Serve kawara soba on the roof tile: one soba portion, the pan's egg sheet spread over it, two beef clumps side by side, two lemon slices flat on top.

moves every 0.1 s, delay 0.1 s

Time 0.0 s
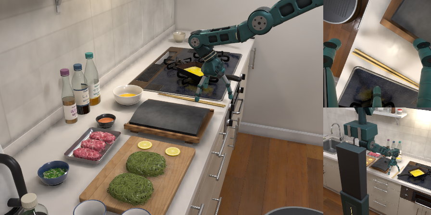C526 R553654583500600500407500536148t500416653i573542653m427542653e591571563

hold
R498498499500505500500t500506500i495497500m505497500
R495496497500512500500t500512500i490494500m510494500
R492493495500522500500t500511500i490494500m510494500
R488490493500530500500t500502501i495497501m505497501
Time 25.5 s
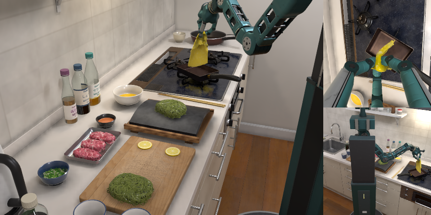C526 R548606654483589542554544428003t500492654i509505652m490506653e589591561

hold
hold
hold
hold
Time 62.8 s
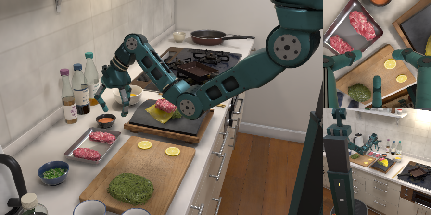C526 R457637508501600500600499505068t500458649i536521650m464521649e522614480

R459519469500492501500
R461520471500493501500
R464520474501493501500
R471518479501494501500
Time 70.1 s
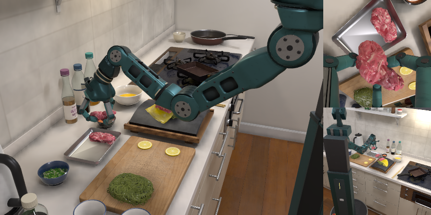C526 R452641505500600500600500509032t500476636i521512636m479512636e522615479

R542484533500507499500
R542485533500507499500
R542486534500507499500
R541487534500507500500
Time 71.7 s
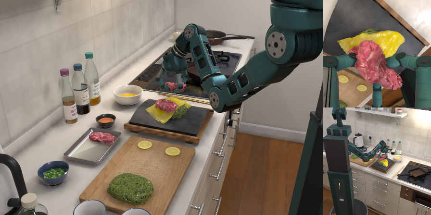C526 R512641551500600499597499475032t500476636i521512636m479512636e553621499

R500517500
R500514500
R500508500
hold
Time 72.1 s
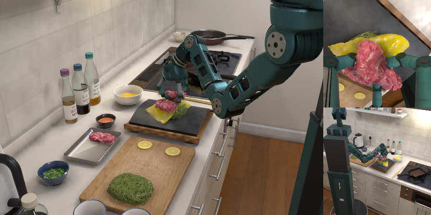C526 R512648552501600499597499475032t500476636i521512636m479512636e554624496

hold
hold
R500499500t500499502i500500501m499501502
R500497500t500494508i506503506m494504507
R500496500t500488511i512507511m487507511
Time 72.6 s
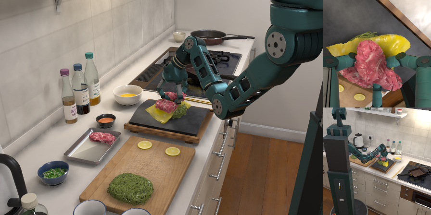C526 R512647552501600500597499475036t500474639i523513639m477513639e554624496

R500496500t500485510i513508510m487508510
R500497500i511506507m489506507
R500495500i505503503m495503503
R500486500t500497501i501501501m499501501
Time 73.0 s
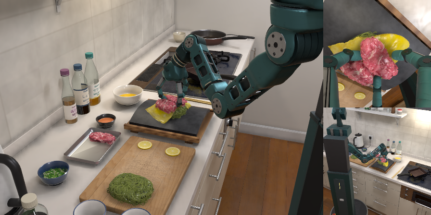C526 R512646552501600500597499475067t500460649i537521649m463521649e553623497

R500475499t500499500
R498466497
R496465492500498500500
R489474481500495500500
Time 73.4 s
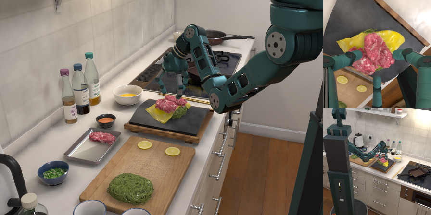C526 R511634550500600500597500476068t500459649i537521650m463521649e551619501

R483488469500493500500
R478503458499491500500
R475511453499489500500
R474516450499489500500
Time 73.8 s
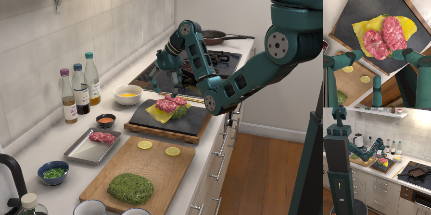C526 R503633535500600500599500488068t500459649i537521650m463521649e546622494

R474517451500489500500
R475519451500489500500
R475520452500489500500
R476521454499490500500
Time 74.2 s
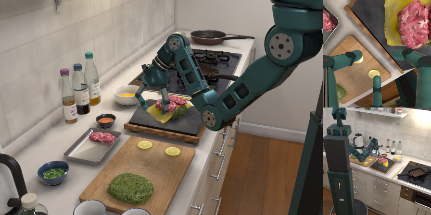C526 R494639517501600500600499502068t500459649i537521650m463521649e544627485

R478520457499490500500
R482516466499492501500
R488512476500495501500
R494506488
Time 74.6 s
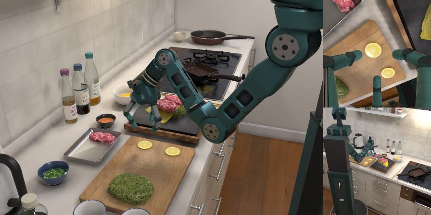C526 R485647500500600500599500515067t500459649i537521650m463521649e543632473

R498502496500499500500
hold
hold
hold
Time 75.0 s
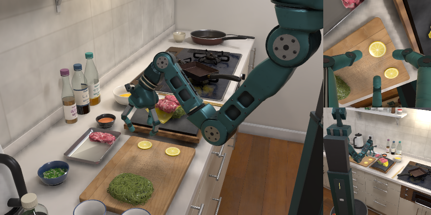C526 R484648499500600500599500515067t500459649i537521650m463521649e543632472

R501510501t500502497i497498496m503499496
R501522502500501501500t500502500i496498499m504498499
R501530502t500510497i487493496m513493496
R500530501t500502498i499499500m501499500
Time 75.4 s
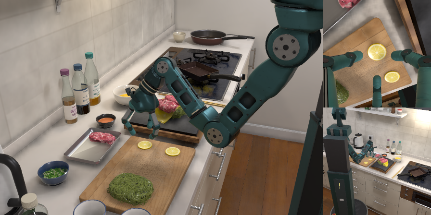C526 R484655500500600500599500515057t500463648i531518647m469518647e546634470

R500525500500500500500t500507496i493496497m507496497
R500518500t500496499i505503499m495503499
R500514500t500501500i498499499m502499499
R500512500t500495500i506503500m494503500
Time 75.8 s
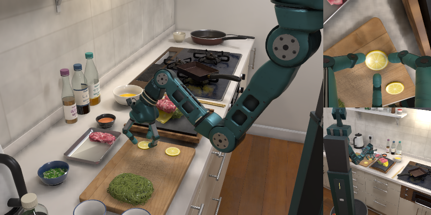C526 R484664500500600500599500515053t500464645i530517645m470517645e549636468

R500507499
hold
Rt500497500i504502500
Rm497502500
Rt500501499i500500497m500500497
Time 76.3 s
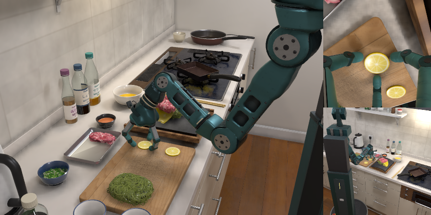C526 R484665500499600500599501515059t500461644i533519644m468518644e550636467

R500503500t500508493i494496492m506497492
R500504500t500513493i490494493m510494493
R500504500t500510494i491495495m509495495
R500504500i498499498m502499498
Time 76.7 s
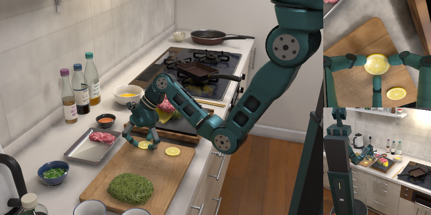C526 R484666500500600500599500515042t500471638i526515638m475515638e550636467

R501504500t500502500i499499499m501499499
R501504500t500493504i496498498m504498498
Rt500496503i493496497m508496497
Rt500499502i492495497m509495497
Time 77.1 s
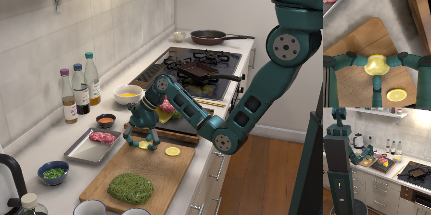C526 R485667500499600500599501515039t500470638i523513636m477513636e550637467

Rt500504496i489494497m511494497
hold
hold
R499503499
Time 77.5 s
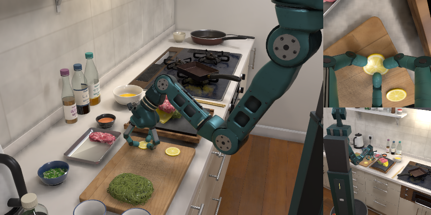C526 R485667500499600500599501515029t500472635i517510635m482510635e551637467

Rt500502499i495497499m505497499
Rt500501500i497498500m503498500
hold
Ri497498500m503498500
Rt500503499i494497498m506497498
Rt500505498i492496497m507496497
hold
Rt500505498i492496497m507496497
Rt500503499i494497498m506497498
Rt500502500i496498499m503498500
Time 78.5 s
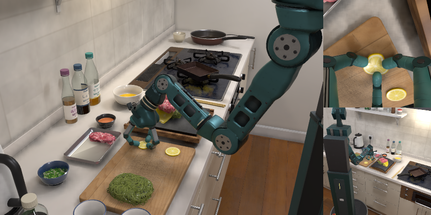C526 R485667500499600500599501514026t500473635i516509635m485509635e550637467

Ri497498500
Rm500500502
Ri497498500
R500503499t500502500
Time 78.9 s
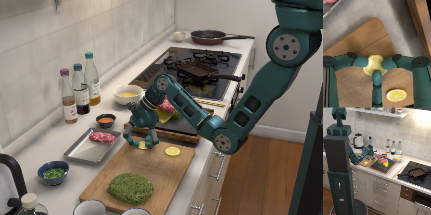C526 R484667500499600500599501514023t500473636i516509636m488507634e550637467

R500500499i497498500
R500495499m499500501
R500489499
R500482499t500503499
R500473500t500504500i505503500m493504501
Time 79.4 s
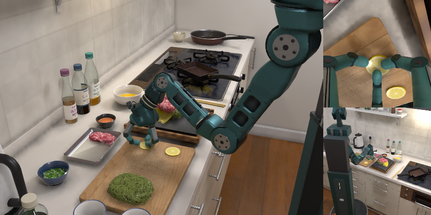C526 R484664500500600500599500515020t500475636i513508636m487507635e549636468

R500468500t500500501i509505500m491505501
R500508500t500499501
Rt500498500
hold
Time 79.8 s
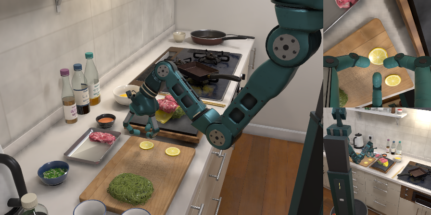C526 R485661500500600500599500515032t500475637i521512636m479512636e549636468

hold
hold
R503501499t500497500i503502500m497502500
R505502498t500492501i508504502m492505502
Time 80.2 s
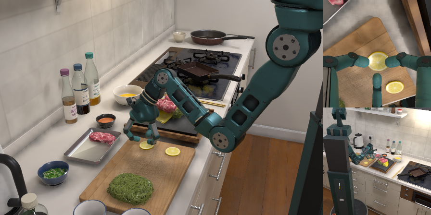C526 R485661500500600500599500515035t500474637i523513636m478513636e549636468

R504503498t500489507i511506509m488507509
R503505498t500490508m491505508
R501507499
R501507500
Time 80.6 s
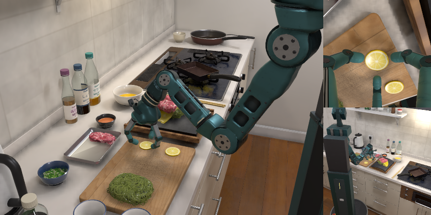C526 R486663499500600500599500515060t500462644i533519645m467519645e551637467

R500506500t500499501
R500506500
hold
R500504500t500499500
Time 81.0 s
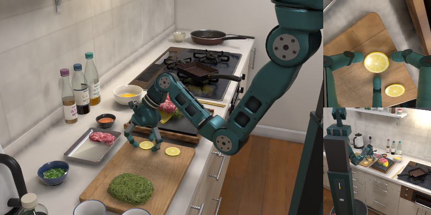C526 R486665499499600500599501514060t500463645i533519645m467519645e551637467

hold
Rt500498500
Rt500501498i498499496m503499496
R500505500t500504494i497498496m503498496
R500506500t500503499i496498499m504498499
R500506500t500505499i494496499m506497499
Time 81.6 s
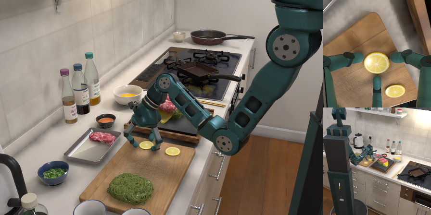C526 R486665499499600500599501515056t500464642i531518642m469518641e551637467

R500506499t500505500i493496499m507496499
hold
Rt500503498i497498498m503498498
R501505500
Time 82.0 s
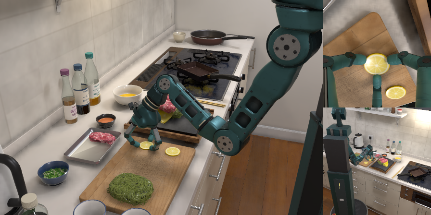C526 R486666499499600500599501515043t500469640i525515640m475514640e552637466

Rt500502498i498499498m502499498
Rt500506496i495497495m505497495
R501504500t500507496i494497495m506497495
Rt500509496i492495495m508496495
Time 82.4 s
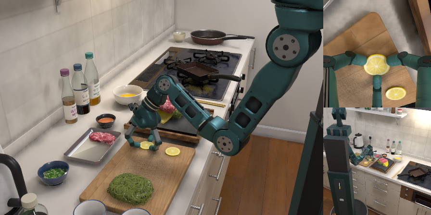C526 R486667499500600500599500515039t500471637i524514637m477513637e552637466

R500503500i493496497m507496497
Rt500506498
R501503499
hold
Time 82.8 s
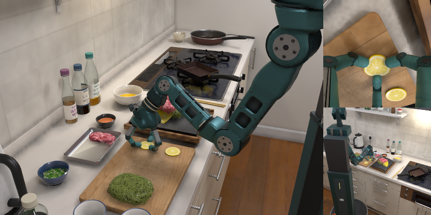C526 R486667499499600500599501515034t500474636i522513635m478513635e552637466

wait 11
R500503500t500505498i494496497m506497497
R500504500i493496497m507496497
Rt500506498
hold
Ri493496497
Rm507496497
hold
hold
R501502500t500506498
R501499500
R500496500
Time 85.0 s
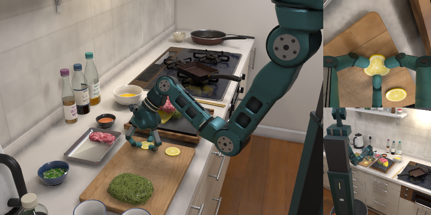C526 R486667499499600500599501515031t500476636i520512635m480512635e552637466

R500493500i493496497m507496497
R500491499
R501490499t500505498
R500493500t500503499i497498499m503498499
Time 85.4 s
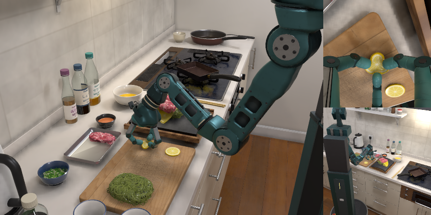C526 R486664499500600500599500515020t500480634i515509633m485509633e551637467

Rt500496503i506503504m494503504
R500500500
hold
hold
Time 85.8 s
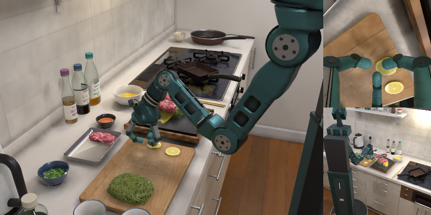C526 R486663499500600500599500515027t500478636i519511636m481511636e550637467

hold
hold
R500497500500503500500
R501493500500507500500t500494500i505503500m495503500
R503492500500510500500t500489502i510506503m490506503
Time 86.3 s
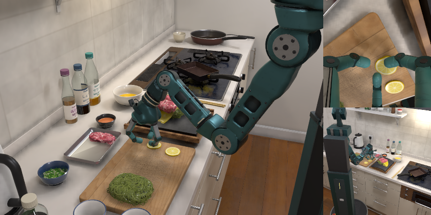C526 R486662499500600500599500510032t500476637i521512637m479512637e550637467

R505493500500512500500t500487507i512507508m487507508
R507496500500513500500t500490508
R508498500500514500500t500495505i505503505m495503505
R509500501500513500500
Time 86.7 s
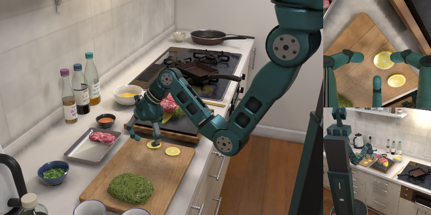C526 R489660499499600500600500492060t500462645i533519644m467519644e552637465

R509501501500512500500
R509500501501510500500
R508500500501508499500
Rt500499500
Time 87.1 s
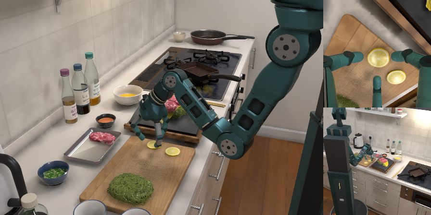C526 R493660500500600501597501477061t500462645i534520645m466520645e555639463

hold
hold
R500506500
R500512501499500500500
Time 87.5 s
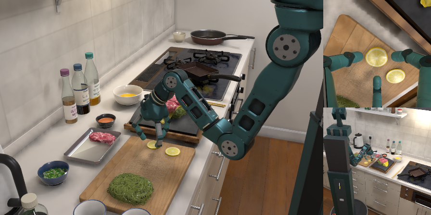C526 R493660500500600501597500476061t500461645i534520645m466520645e555639463

R500515501
R499513501
R499508500
hold
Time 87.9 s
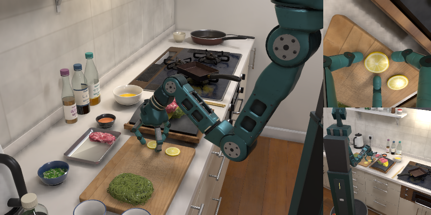C526 R493665500500600500597500476061t500462645i534519645m466519645e556639462

hold
R500505500t500504496i495497493m505497493
R500507500t500511492i490494492m510494492
R500507499t500512493i490494493m510494493
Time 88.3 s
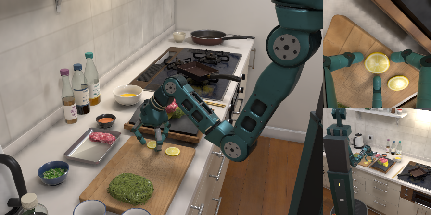C526 R492666500500600500597500476050t500466640i528516639m471516639e557640462

R501505499i497498497m503498497
R501504500i497498499m502499499
R501505500t500502500i499499499
Rt500494505i495497498m505497498
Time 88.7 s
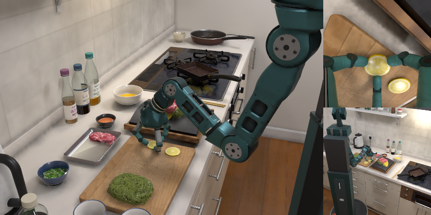C526 R492667500499600500597501476041t500472637i525514637m475515637e557640462

Rt500497503i492496496m508495496
Rt500500501i488493496m513493496
Rt500503496
hold
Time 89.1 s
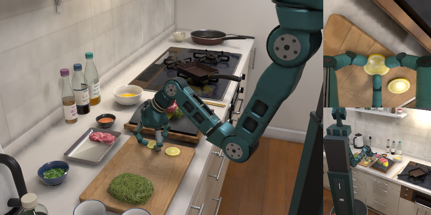C526 R493667500499600500597501476034t500471637i520512636m480511636e557640462

Rt500504497
Rt500503499i494496498m506497498
hold
Rt500501501i497498500m502499500
hold
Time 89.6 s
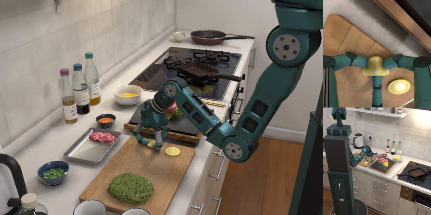C526 R493667500500600500597500476028t500472636i517510636m484509636e557640461

Ri498499500m502499500
Rm502499500
Ri498499500
R500498500
R500494500m501499500
R499488500t500502500i497498499m503498499
R500481500t500504498i494496497m505497497
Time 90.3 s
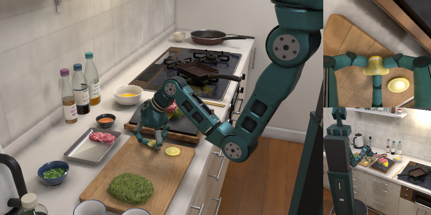C526 R493666500500600500597500476029t500472636i518510637m483510637e557640462

R500473500t500506498i492495496m507496496
R500468500
R499470500t500503499i495497497m504497498
R500478500t500502500i496498499m503498500
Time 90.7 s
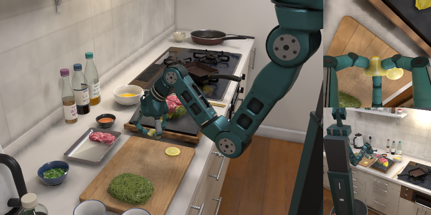C526 R492653500500600500597500476022t500475636i515509636m486508635e551637466

R500488500i497498499m502499500
hold
hold
Ri496498499
